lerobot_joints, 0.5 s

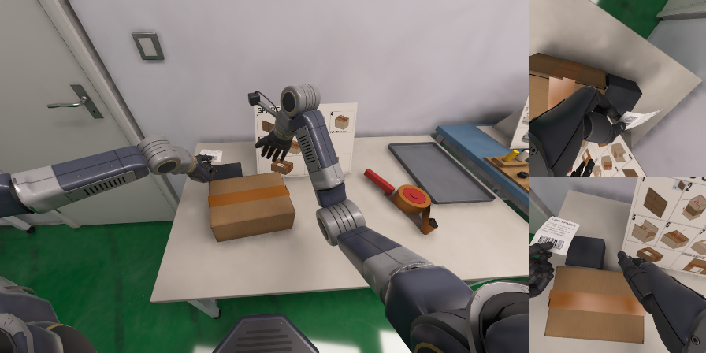R joints -4 60 -16 75 29 -116 52, 535 -14 971, -41 44 -80, 85 -13 -51, 28, tips 55 104 74, 26 140 101, 5 153 102, -17 142 101, -40 123 85. L joints 49 93 -99 99 69 -48 -141, 605 160 946, 90 -36 -26, 24 -9 97, 0, tips 15 -42 123, 17 -53 124, 7 -45 63, -10 -43 56, -22 -42 51. Torso joints 520. Base. Head -3 47. Camera 114 -3 1380, 68 -4 -73, -5 -100 0
{"right_j1.pos": -4.2, "right_j2.pos": 59.9, "right_j3.pos": -15.5, "right_j4.pos": 75.2, "right_j5.pos": 29.3, "right_j6.pos": -115.6, "right_j7.pos": 51.8, "right_grip.pos": 29, "right_thumb_x.pos": 55.1, "right_thumb_y.pos": 103.6, "right_thumb_z.pos": 74.2, "right_index_x.pos": 26.1, "right_index_y.pos": 140.5, "right_index_z.pos": 100.8, "right_middle_x.pos": 4.9, "right_middle_y.pos": 152.9, "right_middle_z.pos": 102.2, "right_ring_x.pos": -17.3, "right_ring_y.pos": 141.9, "right_ring_z.pos": 101.4, "right_little_x.pos": -40.2, "right_little_y.pos": 122.8, "right_little_z.pos": 84.8, "left_j1.pos": 48.7, "left_j2.pos": 93.4, "left_j3.pos": -99.0, "left_j4.pos": 99.1, "left_j5.pos": 68.8, "left_j6.pos": -48.4, "left_j7.pos": -141.1, "left_grip.pos": 0, "left_thumb_x.pos": 15.4, "left_thumb_y.pos": -42.3, "left_thumb_z.pos": 123.3, "left_index_x.pos": 16.7, "left_index_y.pos": -53.3, "left_index_z.pos": 123.8, "left_middle_x.pos": 6.6, "left_middle_y.pos": -44.8, "left_middle_z.pos": 62.6, "left_ring_x.pos": -10.0, "left_ring_y.pos": -42.9, "left_ring_z.pos": 56.0, "left_little_x.pos": -21.8, "left_little_y.pos": -41.8, "left_little_z.pos": 50.7, "t1.pos": 519.6, "forward.pos": 0.0, "left.pos": 0.0, "turn_left.pos": 0.0, "pan.pos": -3.0, "tilt.pos": 47.0}

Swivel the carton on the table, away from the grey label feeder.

{"right_j1.pos": 2.1, "right_j2.pos": 68.0, "right_j3.pos": -34.0, "right_j4.pos": 66.6, "right_j5.pos": 41.7, "right_j6.pos": -115.2, "right_j7.pos": 40.1, "right_grip.pos": 29, "right_thumb_x.pos": 54.7, "right_thumb_y.pos": 104.0, "right_thumb_z.pos": 74.3, "right_index_x.pos": 26.3, "right_index_y.pos": 143.3, "right_index_z.pos": 97.0, "right_middle_x.pos": 5.1, "right_middle_y.pos": 153.7, "right_middle_z.pos": 101.7, "right_ring_x.pos": -18.0, "right_ring_y.pos": 145.0, "right_ring_z.pos": 97.3, "right_little_x.pos": -40.3, "right_little_y.pos": 122.7, "right_little_z.pos": 84.9, "left_j1.pos": 48.7, "left_j2.pos": 93.3, "left_j3.pos": -99.1, "left_j4.pos": 99.1, "left_j5.pos": 68.7, "left_j6.pos": -48.3, "left_j7.pos": -141.1, "left_grip.pos": 0, "left_thumb_x.pos": 17.6, "left_thumb_y.pos": -49.6, "left_thumb_z.pos": 120.6, "left_index_x.pos": 17.9, "left_index_y.pos": -45.8, "left_index_z.pos": 120.9, "left_middle_x.pos": 6.6, "left_middle_y.pos": -44.8, "left_middle_z.pos": 63.0, "left_ring_x.pos": -10.4, "left_ring_y.pos": -42.4, "left_ring_z.pos": 56.0, "left_little_x.pos": -21.4, "left_little_y.pos": -41.6, "left_little_z.pos": 51.0, "t1.pos": 520.6, "forward.pos": 0.0, "left.pos": 0.0, "turn_left.pos": 0.0, "pan.pos": -3.0, "tilt.pos": 46.9}
